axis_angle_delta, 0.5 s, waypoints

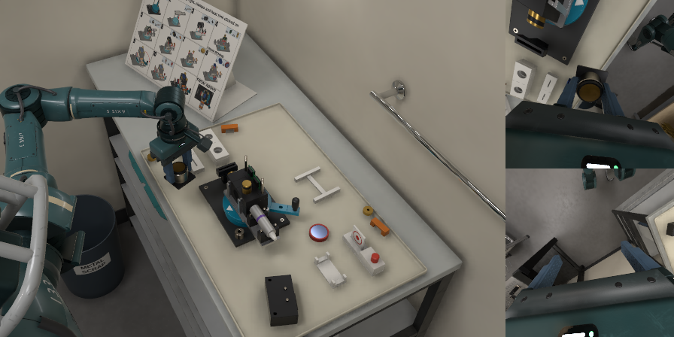R 371 -189 1168, 0 0 -100, 0 100 0, 110. L 267 538 975, -1 1 -100, -74 -68 0, 43. Base. Camera 384 -379 1935, 4 69 -72, 100 -6 0

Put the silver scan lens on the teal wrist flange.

right position: 0.0 0.0 0.0
left position: 3.2 -2.1 0.5; rotation: -0.28 -0.93 0.25 32.9; gripper: 3.3
base: 0.0 0.0 0.0
